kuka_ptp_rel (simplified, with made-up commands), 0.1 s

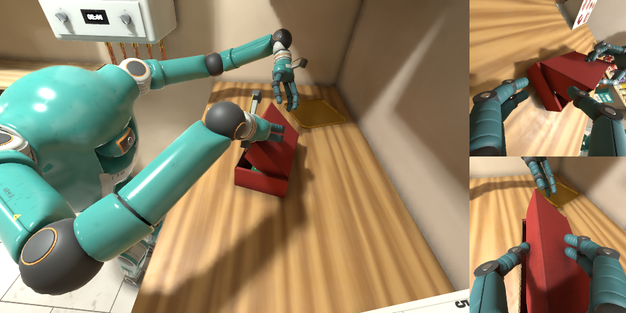R joints 108 50 -56 91 -79 52 -110, 583 81 141, 22 78 -58, 98 -18 13, 54, tips 0 -36 145, 12 34 146, -12 35 146. L joints 83 72 -24 72 117 -85 85, 620 272 135, 24 -75 -62, -53 -64 56, 61, tips 0 39 145, 12 -38 147, -12 -38 146. Torso joints 388. Base. Camera 637 -420 492, -20 72 -66, 96 27 1

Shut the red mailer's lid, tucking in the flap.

R: PTP_REL {A1 -1.24, A2 0.03, A3 -0.11, A4 1.24, A5 -1.21, A6 -0.69, A7 -5.33}
R: GRIP(51.5)
L: PTP_REL {A1 0.01, A2 -0.02, A3 -0.01, A4 -0.06, A5 -0.01, A6 -0.02, A7 -0.04}
L: GRIP(60.8)
